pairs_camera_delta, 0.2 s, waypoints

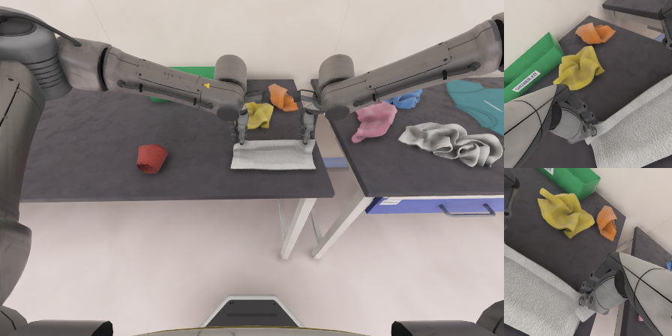R 180 -101 647, 0 84 55, -1 -55 84, 0, tips 17 39 135, 25 53 135, 9 55 135, -11 52 132. L -35 -99 645, 1 84 54, 2 54 -84, 0, tips 17 -42 135, 27 -56 136, 5 -53 135, -11 -51 131. Base. Head 0 49. Camera 480, 0 -66 -75

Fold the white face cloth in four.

R: position x=-1 y=-6 z=+30 rotation rx=-4.7 ry=+0.0 rz=+0.0 thumb thumb_x=+7 thumb_y=+44 thumb_z=-25 index index_x=-8 index_y=-24 index_z=-13 middle middle_x=-4 middle_y=-13 middle_z=-7 ring ring_x=+0 ring_y=+0 ring_z=+0 | L: position x=-1 y=-5 z=+31 rotation rx=-4.6 ry=+0.1 rz=-0.1 thumb thumb_x=+7 thumb_y=-45 thumb_z=-26 index index_x=-8 index_y=+28 index_z=-14 middle middle_x=+1 middle_y=+13 middle_z=-7 ring ring_x=+0 ring_y=+0 ring_z=+0 | base forward=+0 left=+0 turn_left=+0.0 | head pan=+0.1 tilt=+0.0
